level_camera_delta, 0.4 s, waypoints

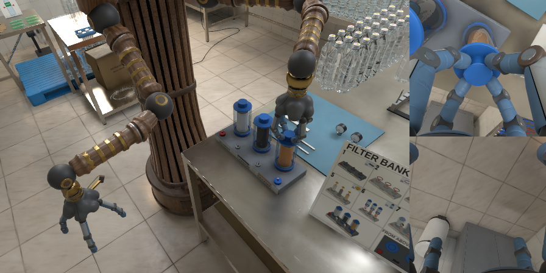R -505 932 532, 0 100 0, 27 0 -96, 195, tips 0 -110 179, 109 0 179, 0 109 179, -109 0 179. L 252 709 728, 0 100 0, 95 0 30, 36, tips 0 27 177, 27 0 177, -1 -28 178, -29 2 178. Base. Camera 924, -6 69 72, 100 8 0

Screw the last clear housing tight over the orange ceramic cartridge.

R500500500m500500500 L498499500500555500485t500491496i485500493m501517491r518496492 B500500500
